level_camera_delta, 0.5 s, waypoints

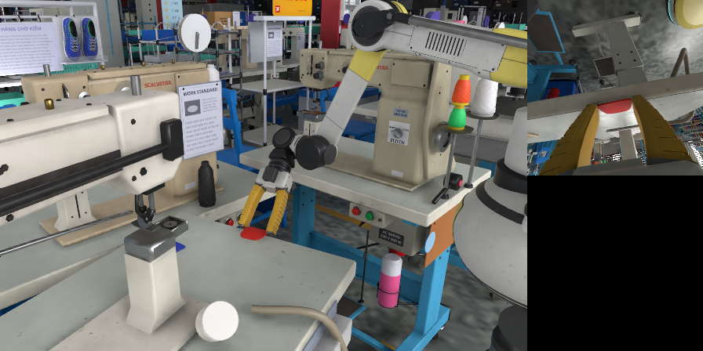R -20 512 951, -34 71 -62, 88 0 -48, 63. Camera 1308, 0 36 93, 100 0 0

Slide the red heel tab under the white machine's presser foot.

R497465494500500500494
